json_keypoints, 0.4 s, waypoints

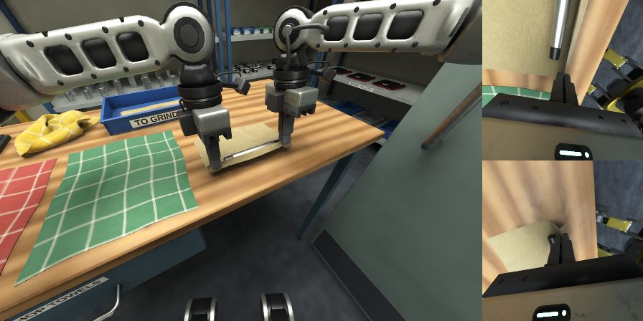R 448 -129 888, -13 -6 -99, -90 -40 14, 2. L 371 39 888, -12 -6 -99, -91 -40 14, 2. Base. Head -3 43. Camera 123 -4 1120, 73 -4 -68, -5 -100 0
{"right": {"points": [463.4, -121.0, 1006.3, 457.6, -124.1, 885.9, 437.9, -132.9, 889.1]}, "left": {"points": [385.5, 45.3, 1006.7, 360.6, 34.1, 889.3, 380.5, 42.9, 886.3]}, "base": [0.0, 0.0, 0.000], "head": [-0.050, 0.751]}

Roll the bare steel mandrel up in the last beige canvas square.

{"right": {"points": [485.4, -111.1, 1008.2, 470.5, -118.5, 888.8, 449.6, -127.7, 894.3]}, "left": {"points": [408.0, 55.1, 1008.6, 372.2, 39.2, 894.5, 393.4, 48.6, 889.0]}, "base": [-0.1, 0.0, 0.000], "head": [-0.047, 0.751]}
